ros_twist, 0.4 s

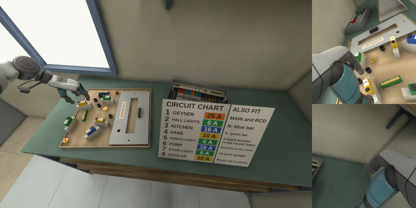R 470 -547 409, 0 0 -100, 87 -49 0, 119, tips 21 -14 152, 30 130 154, 6 130 155. L 622 469 95, 0 0 -100, -33 94 0, 41, tips 21 -16 153, 22 -100 155, 8 -54 92. Base. Head 3 52. Camera 196 4 624, 62 3 -79, 5 -100 0

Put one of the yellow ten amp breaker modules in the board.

right_twist: {linear: {x: 0.000, y: 0.000, z: 0.000}, angular: {x: 0.00, y: 0.00, z: 0.00}}
right_gripper: {position: 0.119}
right_thumb: {thumb_x: 0.000, thumb_y: 0.000, thumb_z: 0.000}
right_index: {index_x: 0.000, index_y: 0.000, index_z: 0.000}
right_middle: {middle_x: 0.000, middle_y: 0.000, middle_z: 0.000}
left_twist: {linear: {x: 0.002, y: 0.001, z: -0.047}, angular: {x: 0.01, y: 0.00, z: 0.00}}
left_gripper: {position: 0.022}
left_thumb: {thumb_x: 0.000, thumb_y: -0.020, thumb_z: 0.000}
left_index: {index_x: 0.003, index_y: 0.021, index_z: 0.000}
left_middle: {middle_x: 0.000, middle_y: 0.000, middle_z: 0.000}
cmd_vel: {linear: {x: 0.000, y: 0.000}, angular: {z: 0.000}}
head: {pan: 0.00, tilt: 0.00}
